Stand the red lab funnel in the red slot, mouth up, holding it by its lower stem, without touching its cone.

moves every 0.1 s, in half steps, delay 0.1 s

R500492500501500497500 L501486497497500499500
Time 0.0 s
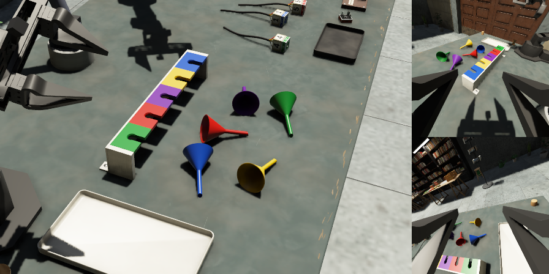C541 R470591382594533495482534408066 L491622508514540409402493481066

R503490505509500499500
R509486513522500500495
R520486525544504504500 L501484497494500499500
R531490539570508511497
R542496551588512520500
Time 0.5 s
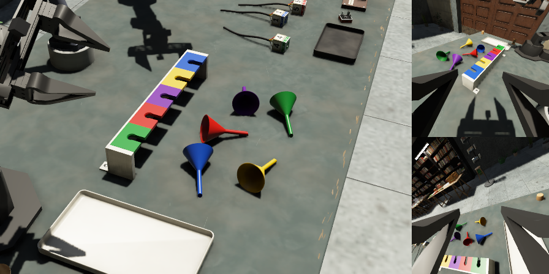C541 R471590384594535498481548414060 L491622508514540410402493481066

R549502558597516526497
R553506563601520531500 L501486497
R555510564600526536500
R555516564597532540500
R557522563594536543496
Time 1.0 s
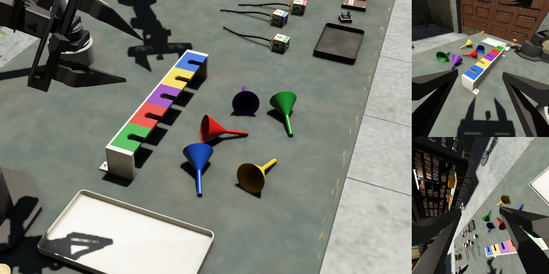C541 R481593396586550515455585473057 L491622508514540409402493481066

R558530564590542548500
R559536566587546550497
R560542568582550553500
R562548569578554554500
R563556571571560555500
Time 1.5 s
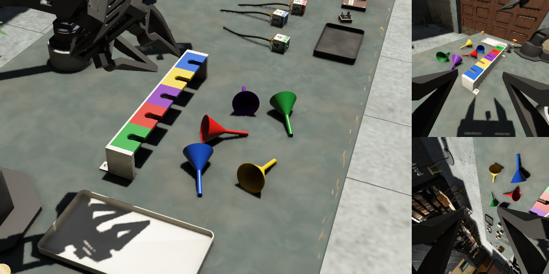C541 R492601408572566523432560541050 L491622508514540409402493481066

R565564574568564558496
R567574578561568558500
R568584579555570559500
R568596579546570558500
R569604577538566556495
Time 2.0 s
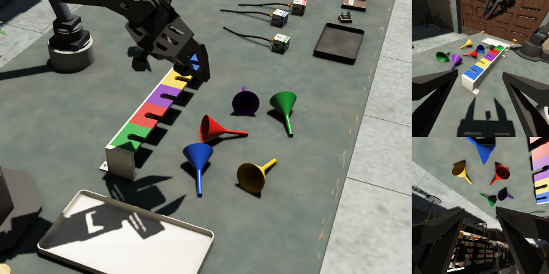C541 R502615421555580525446511584046 L491622508514540409402493481066

R568610572528558549500
R567612570519548543500
R560606563511534534500
R553594556502520525496
R540574545500508517500
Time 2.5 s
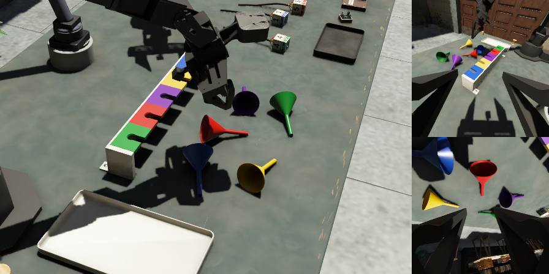C541 R515639434535591522482484597037 L491622508514540409402493481066

R530554533
R520530523
R515512514500500500500
hold
hold
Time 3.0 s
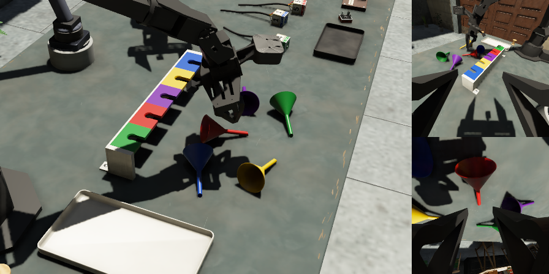C541 R518648438530593520484485597037 L491622508514540409402493481066

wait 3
R515496504502500496494
R521506503503500498489
R529522504
R533534506503502498492
R534540511
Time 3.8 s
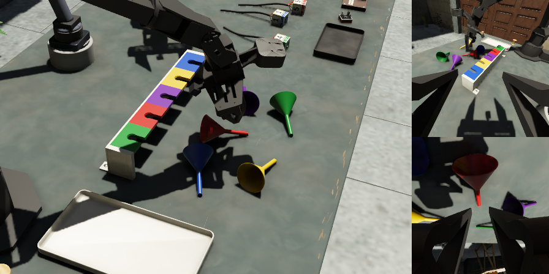C541 R519650438529593520483484597026 L491622508514540409402493481066

R532540512
R529532514
R526524514
R522514511
R518506509
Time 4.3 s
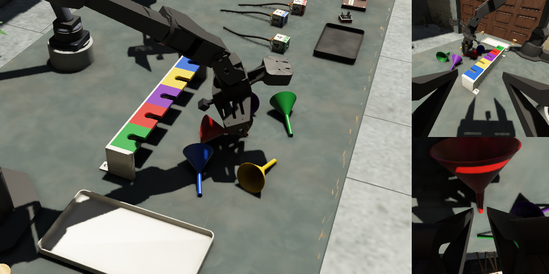C541 R523659439529594520484484597020 L491622508514540409402493481066

hold
R513494508
hold
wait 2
R509494506501498497480
hold
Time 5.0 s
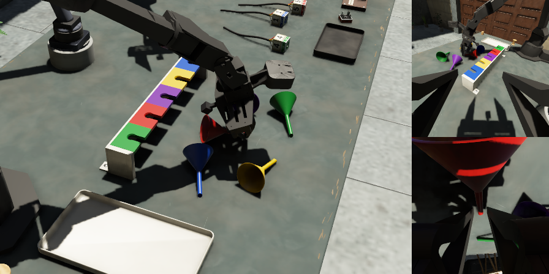C541 R524661440529593520485484597020 L491622508514540409402493481066

hold
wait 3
R502480506502500496500
R495460506503500493500
R478436503504500492500
R458414499507502496500
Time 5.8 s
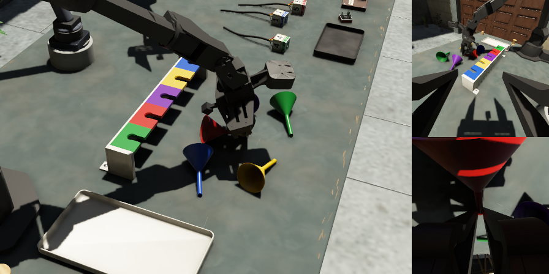C541 R524661440529594520484484597006 L491622508514540409402493481066

R442390493509510506500
R431374487512520521500
R417382481511532545500
R407406476508540569500
R407424476505542586500
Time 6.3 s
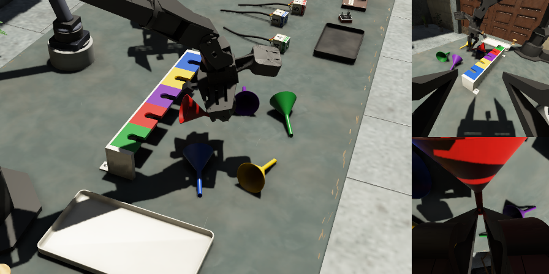C541 R510648437514597520499480598006 L491622508514540409402493481066

R411436479501538591500
R420452482497530589500
R433476483493522579500
R445490487494516562500
R457502490494510545500
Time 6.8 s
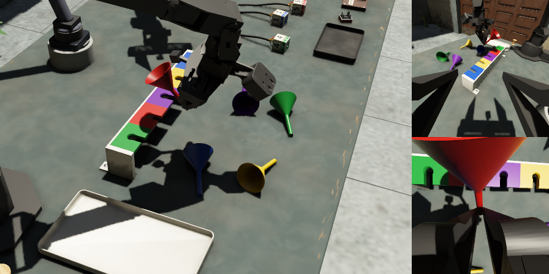C541 R493640433462590521531491595006 L491622508514540409402493481066

R471504493496506529500
R486502497498502516500
R494498499
hold
hold
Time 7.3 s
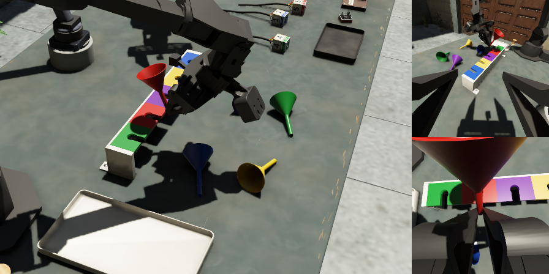C541 R488642432448583519534500594006 L491622508514540409402493481066

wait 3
R503504501
R504518499503502501500
R502534499504502499500
R497546499
R491548501504500499500
R487544506
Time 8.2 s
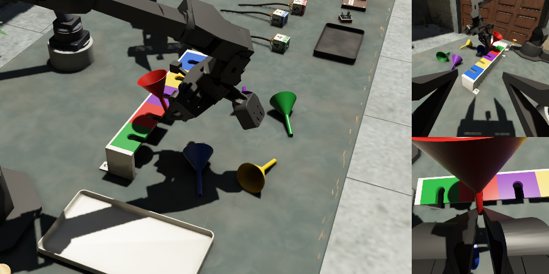C541 R488647431448583521535498594006 L491622508514540409402493481066

R484538508
R482532510
R483528511
R485524510
R485522510
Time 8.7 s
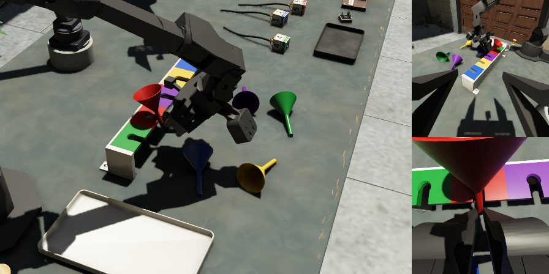C541 R485654432448582521535498594006 L491622508514540409402493481066

R484520508
R486516507
R490512507
hold
hold
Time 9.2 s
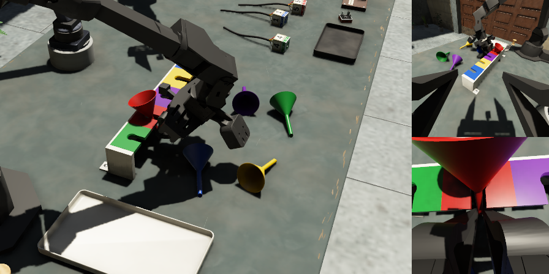C541 R483657433448582521535498594006 L491622508514540409402493481066

hold
R498500504502500499510
hold
hold
hold
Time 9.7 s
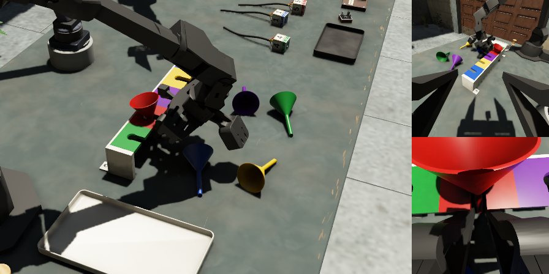C541 R482658433448582522535498594016 L491622508514540409402493481066

R502496503
R511488502504500502500
R522480500
R527476496505500504500
R528476495505500504500
R519482497
hold
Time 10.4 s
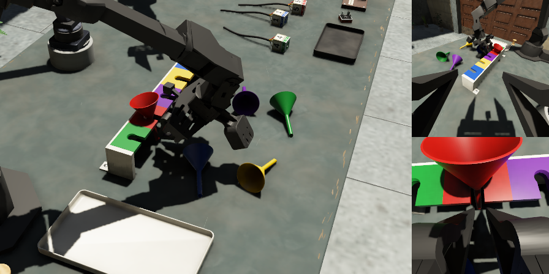C541 R485656433445581523535497594016 L491622508514540409402493481066

hold
hold
R507492503503500498490
hold
hold
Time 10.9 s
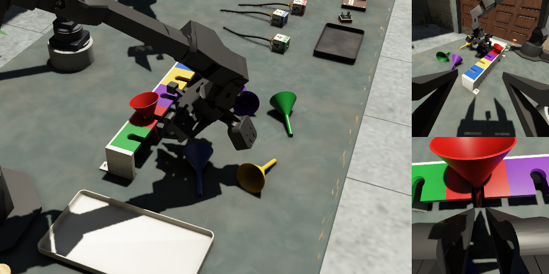C541 R485655432445580523535497594007 L491622508514540409402493481066

hold
R506494501502500499500
R501496502501500502500
R492502503503500505500
R486508505504500507500
R481512508503500508500
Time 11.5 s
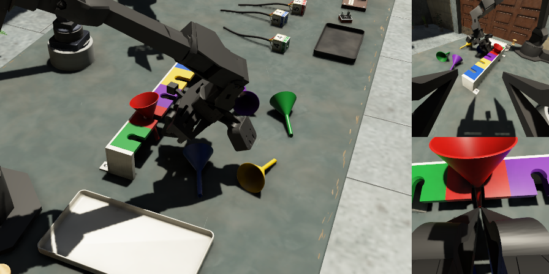C541 R485656433443579524535497594003 L491622508514540409402493481066

R478514507
R482514510502500503500
R485510510
R487506509
R490504507
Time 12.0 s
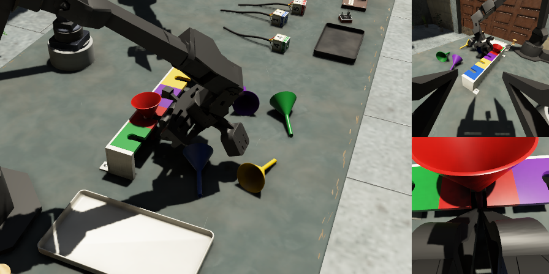C541 R482658434441577524535497594003 L491622508514540409402493481066

R492500506
R496498505
hold
hold
R510488500
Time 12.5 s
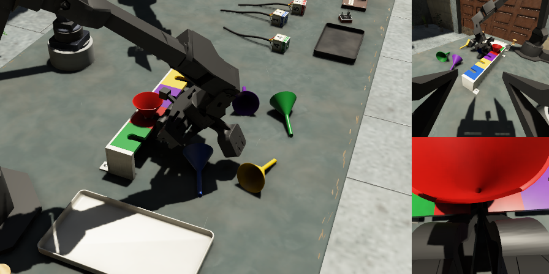C541 R481659434441577524535497594003 L491622508514540409402493481066

R521478498502500496500
R534456496502500492500
R545436491503502486500
R551416487500502478500
R558396482497502471500
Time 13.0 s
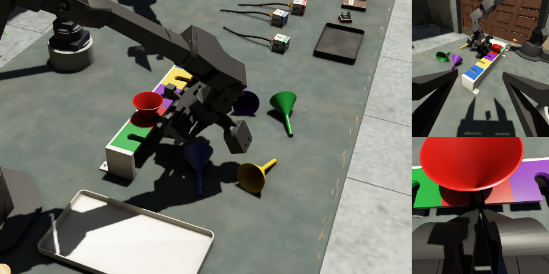C541 R485655433442578524535497594003 L491622508514540409402493481066

R561376480493500461500
R560366481491500458540
R552366484490500461540
R543372488494500466540
R529392493498500475540
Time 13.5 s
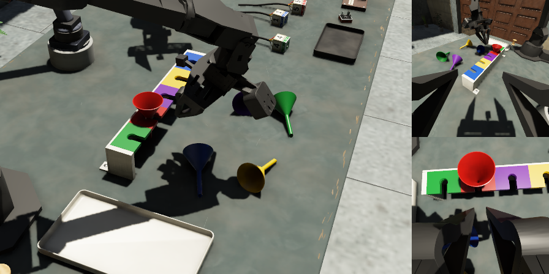C541 R494637429457589518535498594026 L491622508514540409402493481066

R518412495499500481540
R511434498
hold
hold
hold
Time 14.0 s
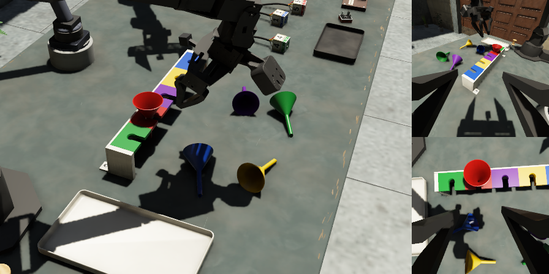C541 R496631428461590517535498594066 L491622508514540409402493481066

hold
hold
hold
hold
hold
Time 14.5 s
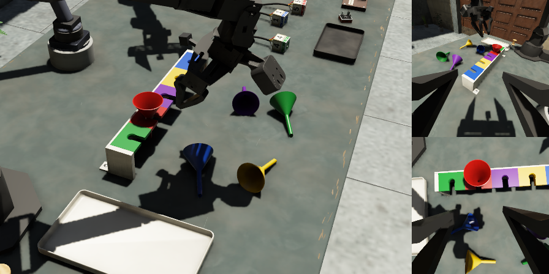C541 R496631428461590517535498594066 L491622508514540409402493481066

hold
hold
hold
hold
hold
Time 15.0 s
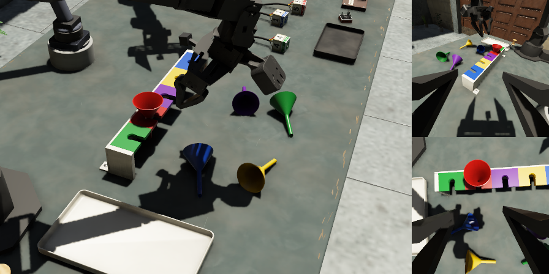C541 R496631428461590517535498594066 L491622508514540409402493481066

done
